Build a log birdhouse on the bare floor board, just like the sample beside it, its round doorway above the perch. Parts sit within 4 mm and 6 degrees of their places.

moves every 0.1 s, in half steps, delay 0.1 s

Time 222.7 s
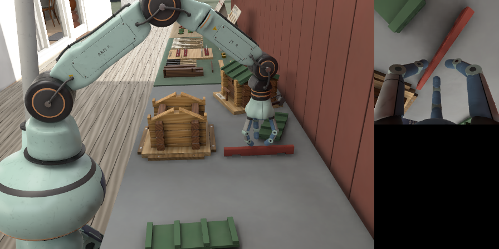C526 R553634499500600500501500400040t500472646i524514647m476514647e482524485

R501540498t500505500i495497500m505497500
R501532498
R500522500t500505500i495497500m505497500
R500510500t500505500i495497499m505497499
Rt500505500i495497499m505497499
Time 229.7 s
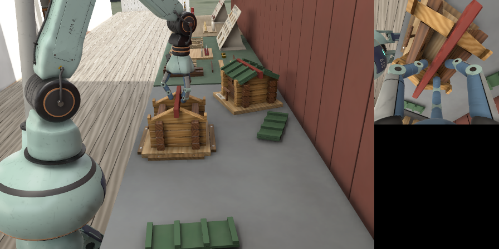C526 R489602530492600499600508498040t500472646i524514646m475514647e437489487

R507484421498528499500t500482500i516509500m484509500
R509496396497538498500t500472500i525515500m475514500
R509504381497542498500t500476500i522513500m478513500
R508510376497544498500
R509522379497544498500
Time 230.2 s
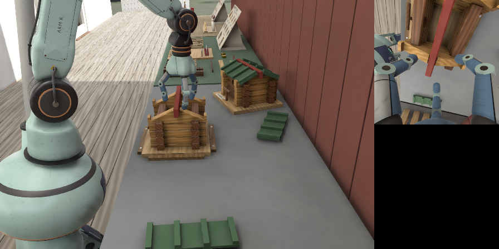C526 R491601501494600501593506463100t500441647i550529647m450529647e430485477

R509534381494542498500
R509540381494542498500
R508542383495542497500
R508544380498542496500
R508542383497542498500
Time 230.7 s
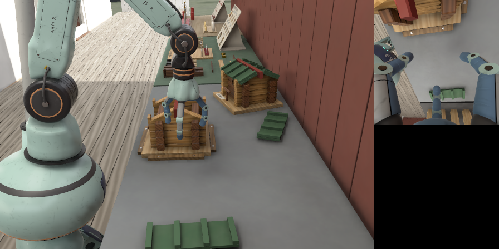C526 R493611469496600501571504430104t500440647i552530647m448530647e435487472

R508542383495542497500
R509542381495542497500
R510542380497542498500
R510542380497542498500
R508544380497542498500
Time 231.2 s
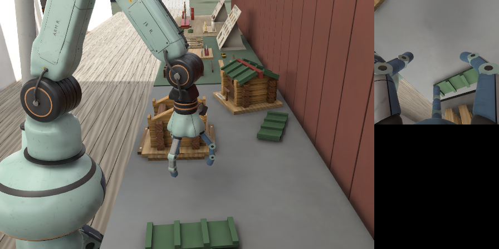C526 R495621441497600501542502409104t500440647i552530647m448530647e448492461

R508542387498540496500
R506538401497534498500
R507534418497528498500
R505526441498520499500
R503516463498514499500
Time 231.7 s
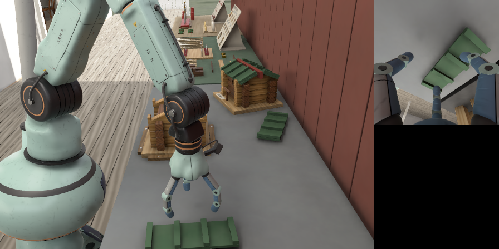C526 R497631414499600501511501401104t500440647i552530647m448530647e457500447

R502506482
R501502496
hold
hold
R496510502
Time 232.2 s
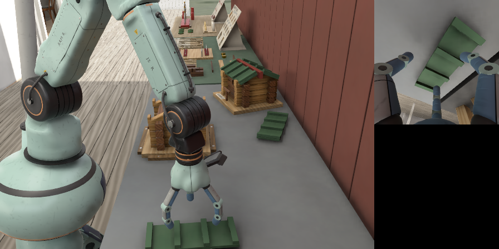C526 R497632411500600500507500400104t500440647i552530647m448530647e458500446

R493522503498502499500
R493532503
R496536502t500507500i495497500m504497500
R498530499t500513500i490494500m510494500
R500520500i490494500
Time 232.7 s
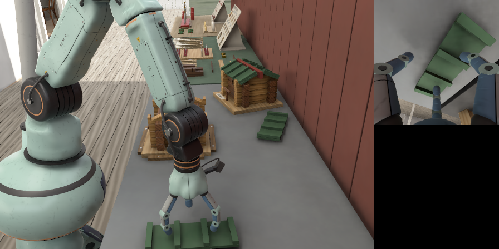C526 R496639412500600500506500400098t500444647i549529647m450529647e462504443

R500508500i496498500m504498500
Rt500498500i499500500m501500500
Rt500494500i495498500m505497500
Rt500498500i490495500m510495500
Rt500502500i487493499m512493499
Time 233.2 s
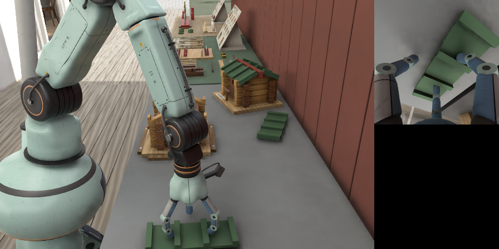C526 R496640412500600499506499400090t500449647i546526647m453526646e462504443

Rt500507499i485492498m515492498
hold
R499504502m514494499
Rt500501500m514495499
hold
R501500503
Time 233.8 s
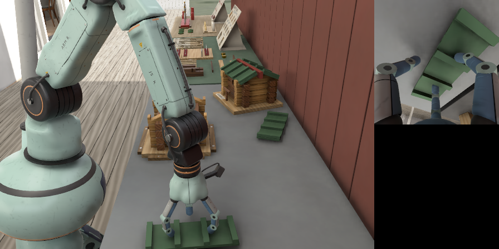C526 R496641411500600499506499400082t500455646i545522646m454523646e462504443

R500486507502498501500
R501466517502494501500
R499450548501484506500
R500444579502474508500
R503440600502464511500
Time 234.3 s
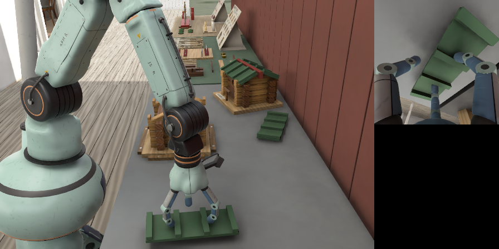C526 R496633419498600500515500401081t500455646i545521646m454521646e457498451

R503438610504460512500
R504440613504460512500
R503440615506460513500
R501440614507460514500
R503438615508460513500
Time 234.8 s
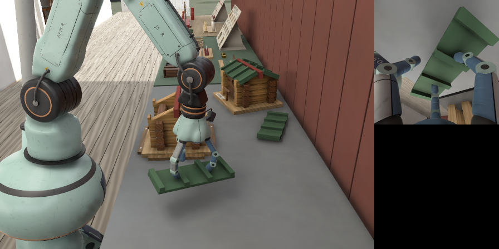C526 R496617448487599499549506413080t500455646i545521646m454521646e447491467

R503438618508458513500
R502440616510460514500
R503438618513460513500
R503442615513460513500
R502454619513460513500
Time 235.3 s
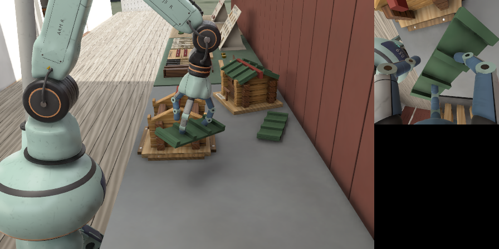C526 R496600480476597499577519438080t500455646i545521646m454521646e441489476

R503470622514460514500
R505484626517458514500
R504492628519458515500
R502496624519460515500
R501500614518462512500
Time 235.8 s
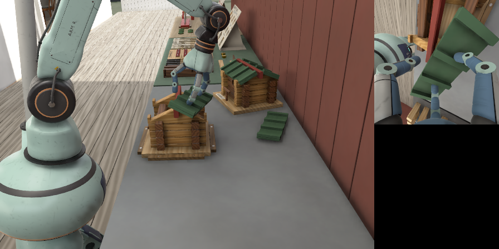C526 R497594513463593500590535475080t500455646i545521646m454521646e450495486

R501510589515470510500
R501520563510480507500
R503528535507490504500
R502530516
R499520504503500499500
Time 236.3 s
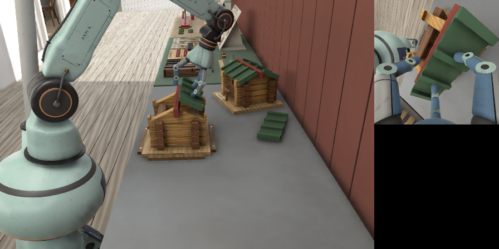C526 R497598531457590499590543497080t500455646i545521646m454521646e457502494

hold
hold
hold
R499504497501498496500
R501510496501498491500
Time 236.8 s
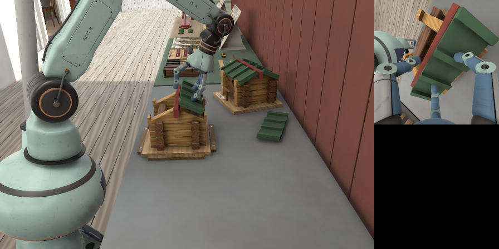C526 R497600531458591500591542498080t500455646i545521646m454521646e457501494

R499516497
R498522499
R500522500
R503516499
R503510499
